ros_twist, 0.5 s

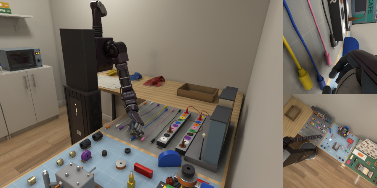R -197 -521 18, -64 -5 -77, 7 -100 0, 8, tips 14 25 90, 15 54 92, 6 36 63, -8 34 55, -18 33 50. Base. Camera -732 -964 490, 75 56 -35, 61 -79 3

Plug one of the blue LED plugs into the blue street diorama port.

twist: {linear: {x: -0.003, y: 0.006, z: -0.033}, angular: {x: 0.00, y: 0.00, z: 0.02}}
gripper: {position: 0.008}
thumb: {thumb_x: 0.000, thumb_y: 0.000, thumb_z: 0.000}
index: {index_x: 0.000, index_y: 0.000, index_z: 0.000}
middle: {middle_x: 0.000, middle_y: 0.000, middle_z: 0.000}
ring: {ring_x: 0.000, ring_y: 0.000, ring_z: 0.000}
little: {little_x: 0.000, little_y: 0.000, little_z: 0.000}
cmd_vel: {linear: {x: 0.000, y: 0.000}, angular: {z: 0.000}}
